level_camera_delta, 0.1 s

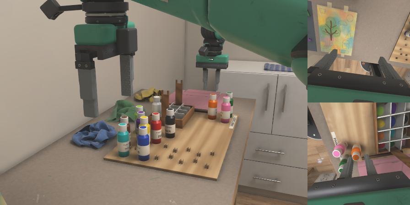R 212 283 1099, -1 100 0, -93 -1 36, 30. L -73 142 481, 0 100 0, 37 0 93, 110. Base. Camera 1242, 0 30 95, 100 1 0

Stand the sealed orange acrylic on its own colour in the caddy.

R509505502500500499500 L500501500 B500500500
